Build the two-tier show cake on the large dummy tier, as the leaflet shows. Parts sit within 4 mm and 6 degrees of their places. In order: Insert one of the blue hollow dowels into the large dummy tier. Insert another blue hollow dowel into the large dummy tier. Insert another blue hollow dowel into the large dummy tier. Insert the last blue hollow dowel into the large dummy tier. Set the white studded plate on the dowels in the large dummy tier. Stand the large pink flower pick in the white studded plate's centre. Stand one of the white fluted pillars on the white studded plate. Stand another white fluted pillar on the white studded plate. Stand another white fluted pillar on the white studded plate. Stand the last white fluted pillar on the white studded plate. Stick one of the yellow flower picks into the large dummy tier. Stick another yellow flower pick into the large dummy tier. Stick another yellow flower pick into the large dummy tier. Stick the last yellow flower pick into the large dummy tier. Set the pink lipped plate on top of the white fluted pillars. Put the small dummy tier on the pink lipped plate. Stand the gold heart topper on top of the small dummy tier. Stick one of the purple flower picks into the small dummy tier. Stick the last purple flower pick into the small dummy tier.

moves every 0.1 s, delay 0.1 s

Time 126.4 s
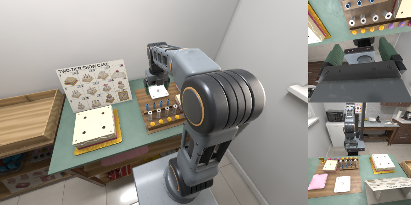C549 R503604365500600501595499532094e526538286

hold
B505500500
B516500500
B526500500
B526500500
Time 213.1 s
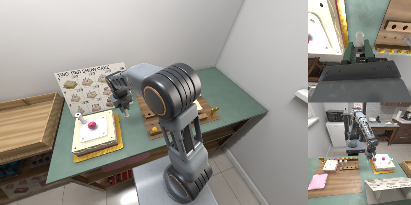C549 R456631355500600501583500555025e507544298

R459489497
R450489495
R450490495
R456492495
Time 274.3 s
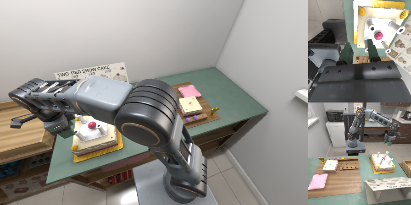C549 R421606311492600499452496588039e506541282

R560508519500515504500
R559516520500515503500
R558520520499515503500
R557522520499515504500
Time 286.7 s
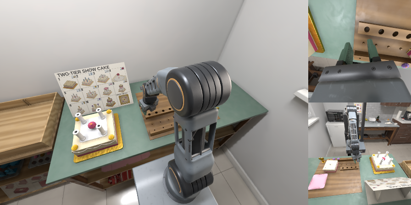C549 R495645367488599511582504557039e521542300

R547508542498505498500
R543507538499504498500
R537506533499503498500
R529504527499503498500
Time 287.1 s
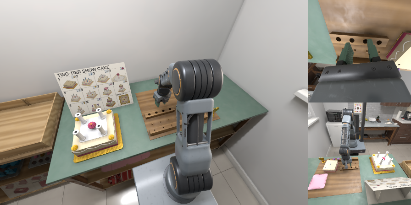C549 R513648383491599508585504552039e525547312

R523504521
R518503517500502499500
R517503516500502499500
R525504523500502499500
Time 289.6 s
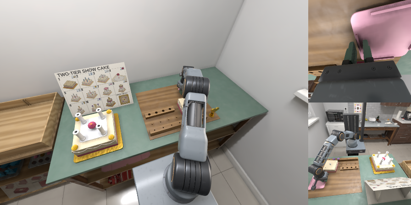C549 R556664422500600501595499532019e542583344

hold
hold
hold
R500500500500500500480
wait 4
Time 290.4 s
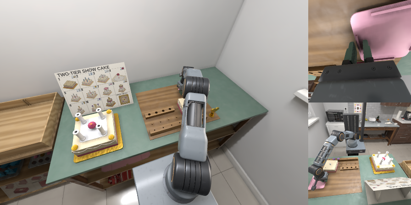C549 R556664422500600501595499532015e542583344

hold
hold
hold
R500497500
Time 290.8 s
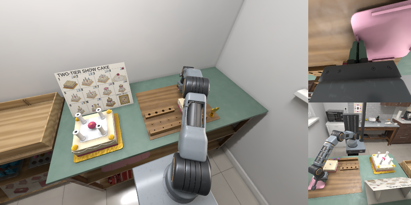C549 R556664422500600501595499532003e542583344

R500492500
R497487499
R491484497
R480480495
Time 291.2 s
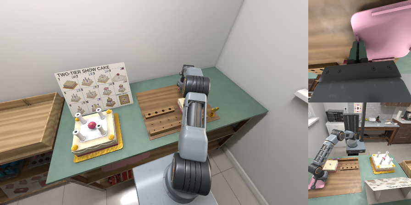C549 R554660421500600501595500532003e541580343

R466475495
R457475496
R458479498
R464483499
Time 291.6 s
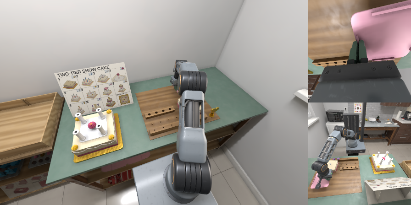C549 R538650420501600501595499532003e533572339

R471487500
R477491500
R481493500
R476491498
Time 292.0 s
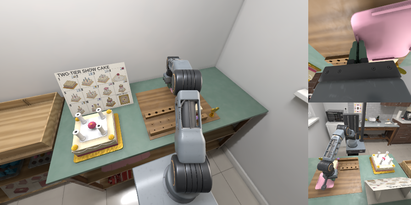C549 R525645419500600501595500532003e528571338

R462486495
R451483491
R446482486
R445482480
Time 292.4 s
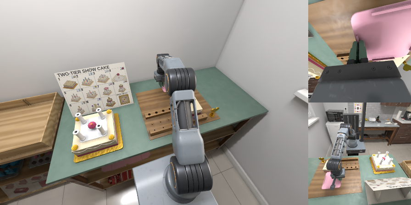C549 R507638415500600501595499532003e519567334

R445483475
R446485472
R448486469
R449487466
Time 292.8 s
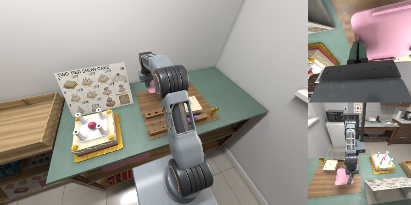C549 R483632403500600501595499532003e510560326

R450487464
R452488463
R453489461
R453490459
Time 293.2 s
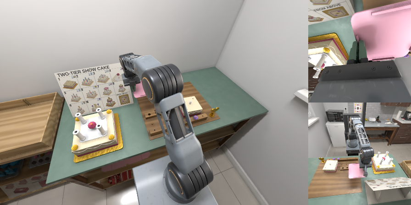C549 R461627387500600501595500532003e503555316

R454491458499500500500
R456491457
R457492457
R457491456
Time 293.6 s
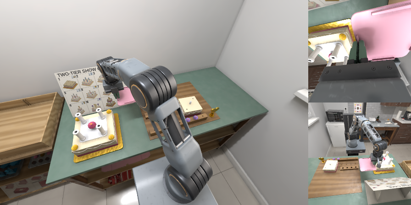C549 R441623368500600501595500532003e497552308

R456492456
R457493456
R457494456
R459494458
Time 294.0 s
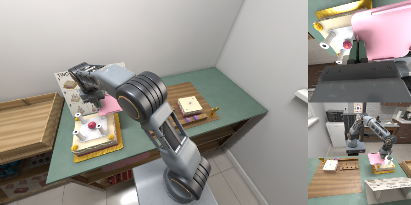C549 R420619346500600501595500532003e490553301

R463496463
R468498470
R474500477
R481502484
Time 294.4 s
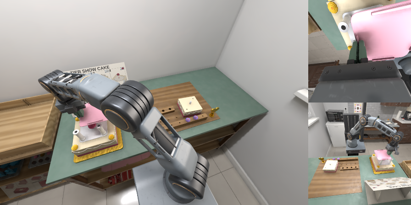C549 R408619334500600501595500532003e483557297

R488503491
R494503497
R497502500
hold
